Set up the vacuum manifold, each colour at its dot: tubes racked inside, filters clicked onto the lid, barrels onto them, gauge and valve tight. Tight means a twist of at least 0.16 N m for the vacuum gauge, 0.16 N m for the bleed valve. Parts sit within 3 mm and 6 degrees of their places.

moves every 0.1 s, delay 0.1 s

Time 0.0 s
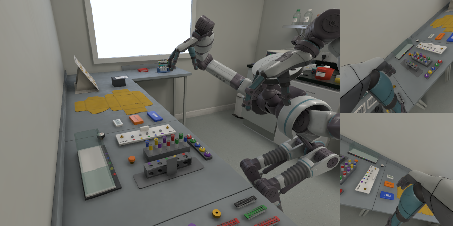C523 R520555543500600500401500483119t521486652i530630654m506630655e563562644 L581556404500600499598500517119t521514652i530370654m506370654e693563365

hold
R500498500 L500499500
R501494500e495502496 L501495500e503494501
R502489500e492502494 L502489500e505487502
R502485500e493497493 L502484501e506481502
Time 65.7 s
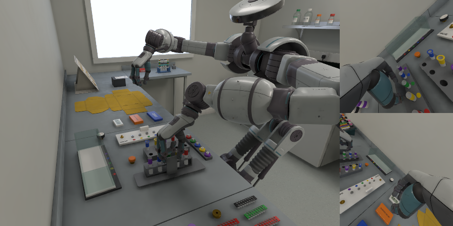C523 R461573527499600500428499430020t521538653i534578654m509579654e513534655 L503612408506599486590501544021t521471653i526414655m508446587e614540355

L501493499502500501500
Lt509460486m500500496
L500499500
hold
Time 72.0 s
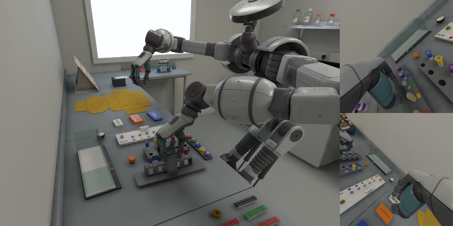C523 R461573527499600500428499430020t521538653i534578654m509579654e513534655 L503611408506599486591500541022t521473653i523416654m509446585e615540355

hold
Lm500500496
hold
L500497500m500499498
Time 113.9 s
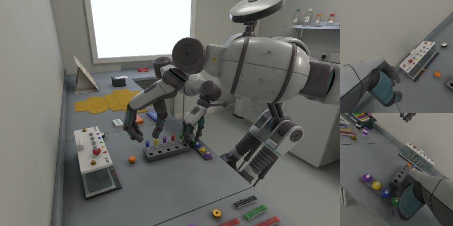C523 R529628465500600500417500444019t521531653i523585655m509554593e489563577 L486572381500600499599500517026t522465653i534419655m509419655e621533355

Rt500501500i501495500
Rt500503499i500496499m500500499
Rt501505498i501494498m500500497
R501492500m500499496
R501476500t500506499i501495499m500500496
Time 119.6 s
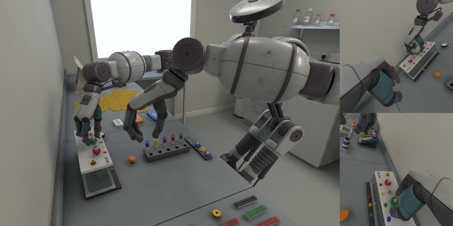C523 R427597418500600500474500403022t522529653i523587655m509555589e495545536 L486572381500600499599500517026t522465653i534419655m509419655e621533355

hold
Rm500499502
hold
R500500500
Rt500503500i500498500
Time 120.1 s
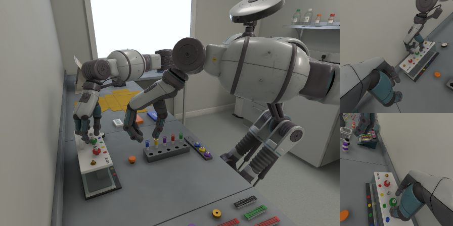C523 R426595418500600501474500403021t522529653i523587655m509554593e495544535 L486572381500600499599500517026t522465653i534419655m509419655e621533355

Rt500506500i500496500
Ri500496500
Rt499505500i500496500
Rt500504500i501496500
Rt500504500i501496500
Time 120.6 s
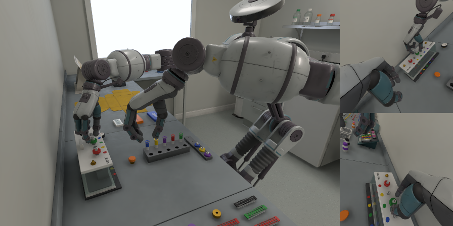C523 R426595418500600500474500403014t522535653i523583655m509554593e495544535 L486572381500600499599500517026t522465653i534419655m509419655e621533355

Rt500505500i500496500
Rt500505500i500496500
Rt500505500i500496500
Rt500505500i501496500
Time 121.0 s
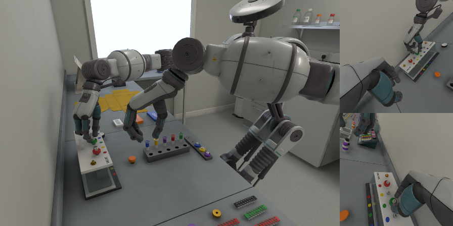C523 R426595418500600500474500403006t522540653i523578655m509554593e495544535 L486572381500600499599500517026t522465653i534419655m509419655e621533355

Rt500504500i501496500
Ri501496500
Ri500496500
Rt500505498i500496499m500500499
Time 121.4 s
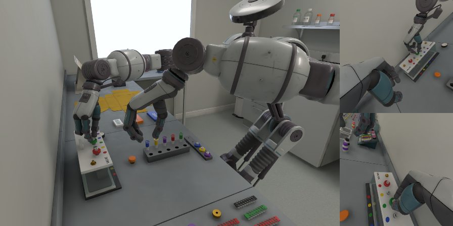C523 R426595418500600500474500403000t522545654i524573655m509554593e495544535 L486572381500600499599500517026t522465653i534419655m509419655e621533355

Rt501514495i502489496m500500496
Rt502520493i503483493
R500502500t501515495i502487495m500500496
R500508500t501507498i501494498m500500496
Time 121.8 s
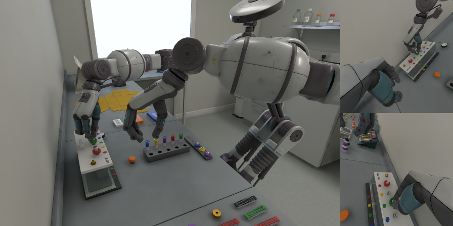C523 R426595418500600500474500403000t521551651i525568653m509554590e495544535 L486572381500600499599500517026t522465653i534419655m509419655e621533355

R500514500t501507498i501494498m500500496
R500519500i501492497m500500496
R499524500t502504499i501495499m500500497
R498529500t502499501i500499500m500500499
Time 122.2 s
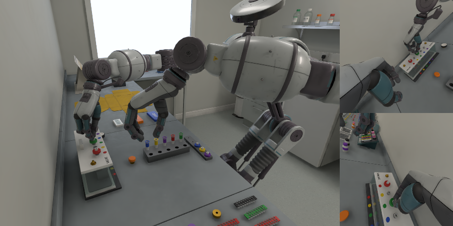C523 R427595418499600500474500403000t520553651i525568653m509554585e495545535 L486572381500600499599500517026t522465653i534419655m509419655e621533355

R498531499t502498501i500499500m500500501
R498532499m500500503
R497528499
R496520499
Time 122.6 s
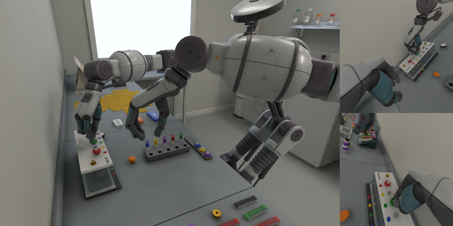C523 R427595418499600499474499404000t519555649i524571654m509554585e495546535 L487571382500600499599500517026t522465653i534419655m509419655e621533355

R496511499e500500499
R497504499e500496499
R498500499m500500501e500497499
R499500500e500499500
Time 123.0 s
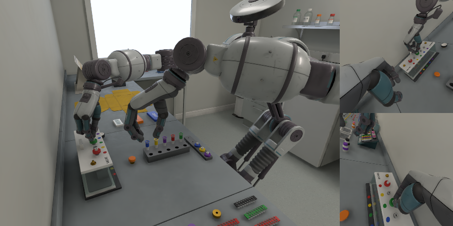C523 R427595418500600500474500403000t521553651i525570654m509554587e495544535 L486572381500600499599500517026t522465653i534419655m509419655e621533355

hold
hold
hold
R506493502t501499501i500499500
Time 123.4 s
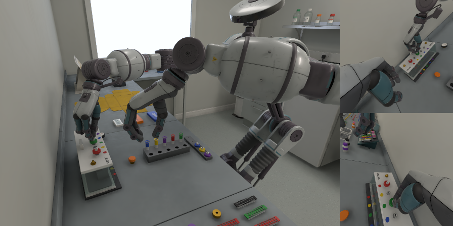C523 R426595418500600500474500403000t521552651i525569654m509554588e495544535 L486572381500600499599500517026t522465653i534419655m509419655e621533355

R514487505t500492501i499505500m500500502
R525491510500504500500t500482502i498514501m499500504
R534502514500508500500t500479501i498517501m499500505e487493543
R543510517500510499500m500500503e489492548
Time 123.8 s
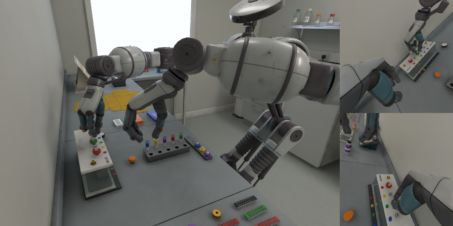C523 R432591420499600501472500404000t521544653i524574654m509554590e492542543 L486572380500600499599500517026t522465653i534419655m509419655e621533355

R548512518499510499500e491490545
R551513518500510499500e494490539
R551513518500510499500e496490532
R551512518500509499500
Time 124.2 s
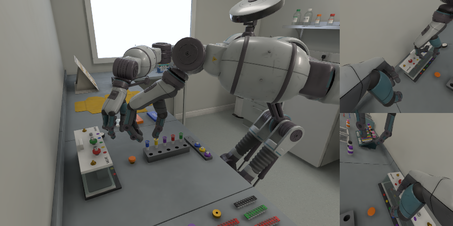C523 R451596427499600500458499409021t521529653i523587655m509554592e488537562 L486572381500600499599500517026t522465653i534419655m509419655e621533355

R551511518501509499500
R551512518501510499500
R550512517501510499500e499498511
R550513518501510499500e499499509
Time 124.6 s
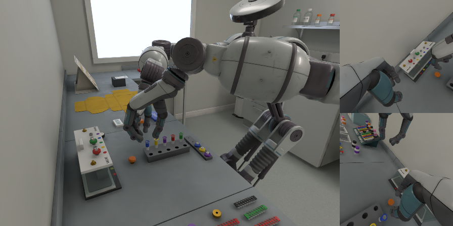C523 R473601435499600500446499416021t521529653i523587655m509554592e487536572 L486572381500600499599500517026t522465653i534419655m509419655e622533355

R551512518501510500500e500501503
R550511518501510500500e500503501
R550511517501509499500e500504497
R550513517501509499500e500507493
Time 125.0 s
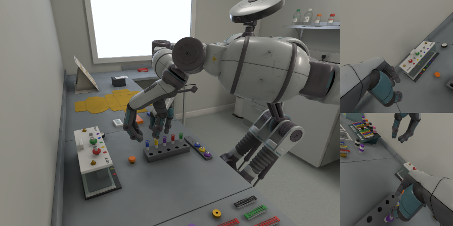C523 R495605442499600499434499425021t521529653i523587655m509554592e486536575 L486572381500600499599500517026t522465653i534419655m509419655e621533355

R550512517501510500500e500507489
R551512518501510500500e501508484
R550512517501510500500e501509481
R543511515501509500500e502510479
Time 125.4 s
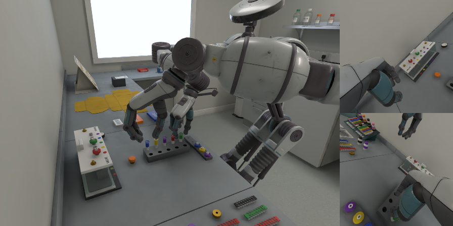C523 R516611450499600499424499435021t521529653i523587655m509554592e487539571 L486572381500600499599500517026t522465653i534419655m509419655e621533355

R535511512502508500500e502511479
R525516508502505499500e503513482
R515520504e502513489
R507516502
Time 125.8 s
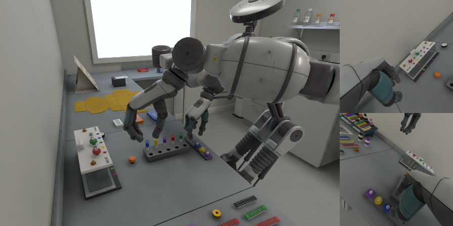C523 R531616456499600500417499444021t521529653i523587655m509554592e487544564 L486572381500600499599500517026t522465653i534419655m509419655e621533355

hold
R500500500500500500500
hold
R500502499t500501500i500499500
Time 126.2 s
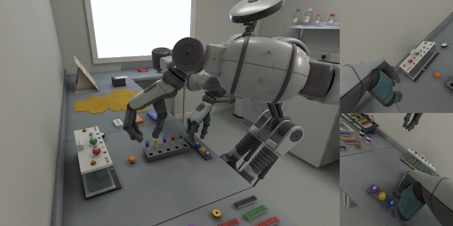C523 R533620456500600500417500444021t521529653i523587655m509554592e488547563 L486572381500600499599500517026t522465653i534419655m509419655e621533355

R500508498
R500515498
R500519499t500501500
R500518500e502509497
